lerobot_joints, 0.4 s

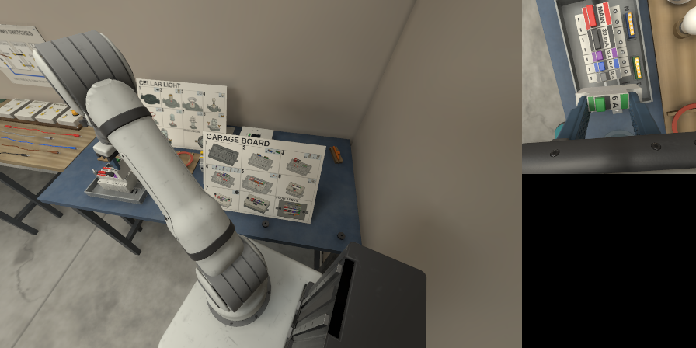R joints 19 37 95 12 38 -38, 651 -173 165, 22 6 -97, 17 -99 -2, 44. Torso joints 535. Base. Head -64 51. Camera -43 82 760, 27 -56 -78, -90 -44 0
{"j1.pos": 19.1, "j2.pos": 37.1, "j3.pos": 94.8, "j4.pos": 12.5, "j5.pos": 37.6, "j6.pos": -37.8, "grip.pos": 40, "t1.pos": 534.8, "forward.pos": 0.0, "left.pos": 0.0, "turn_left.pos": 0.0, "pan.pos": -64.0, "tilt.pos": 51.4}

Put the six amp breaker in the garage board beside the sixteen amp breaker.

{"j1.pos": 19.2, "j2.pos": 37.4, "j3.pos": 95.2, "j4.pos": 13.2, "j5.pos": 36.7, "j6.pos": -44.6, "grip.pos": 30, "t1.pos": 534.8, "forward.pos": -0.1, "left.pos": 0.0, "turn_left.pos": 0.0, "pan.pos": -63.9, "tilt.pos": 51.5}
